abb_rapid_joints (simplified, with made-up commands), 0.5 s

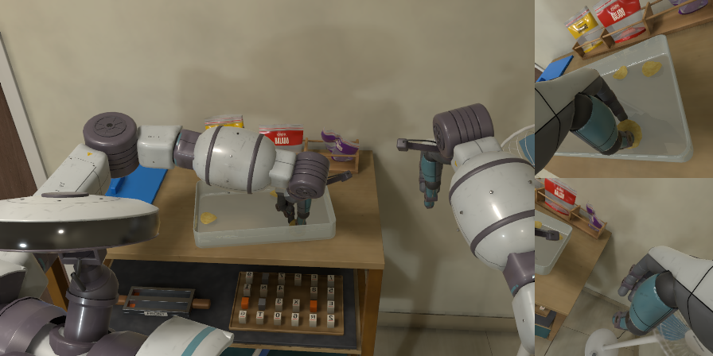R joints 141 73 -84 104 -93 74 -160, 740 -423 227, 0 0 -100, 98 20 0, 31, tips 22 32 153, 30 84 155, 6 83 154. L joints 134 9 -100 90 70 -104 128, 776 -101 26, -1 -2 -100, -65 -76 2, 8, tips 21 -38 153, 23 -78 155, 9 -54 93. Torso joints 284. Camera -256 -485 947, 75 33 -58, 38 -93 -4
T_ROB_R: MoveAbsJ [141.4,73.5,-84.0,103.8,-92.8,74.3,-159.7], v10, fine, tool0;
T_ROB_R: g_MoveTo 30.6;
T_ROB_R: Set_thumb [21.7,32.5,153.5];
T_ROB_R: Set_index [30.1,83.6,154.7];
T_ROB_R: Set_middle [5.7,83.4,154.3];
T_ROB_L: MoveAbsJ [134.2,9.1,-100.2,89.9,70.2,-103.6,127.6], v10, fine, tool0;
T_ROB_L: g_MoveTo 8.1;
T_ROB_L: Set_thumb [21.5,-37.8,153.2];
T_ROB_L: Set_index [23.3,-78.4,154.9];
T_ROB_L: Set_middle [9.0,-54.2,92.8];
Set_torso [284.1];

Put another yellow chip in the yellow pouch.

T_ROB_R: g_MoveTo 30.8;
T_ROB_R: Set_thumb [21.6,32.7,153.4];
T_ROB_R: Set_index [30.1,83.7,154.7];
T_ROB_R: Set_middle [5.7,83.4,154.2];
T_ROB_L: MoveAbsJ [134.1,8.5,-100.1,89.9,70.3,-104.2,128.0], v20, fine, tool0;
T_ROB_L: g_MoveTo 0.3;
T_ROB_L: Set_thumb [21.1,-45.3,153.2];
T_ROB_L: Set_index [24.6,-69.0,155.0];
T_ROB_L: Set_middle [9.0,-54.2,93.0];
